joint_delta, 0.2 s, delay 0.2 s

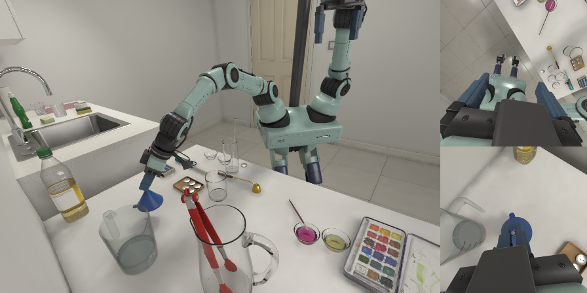R joints 33 43 -7 54 136 -47 -110, 418 -671 885, 5 -57 -82, -100 -9 0, 13. L joints -65 30 -27 46 -7 114 36, 295 -39 1252, 0 0 -100, 0 -100 0, 94. Torso joints 309. Camera 985 -413 1266, -90 -1 -43, 4 99 -10

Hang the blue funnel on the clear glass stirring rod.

R448339516607472417493496
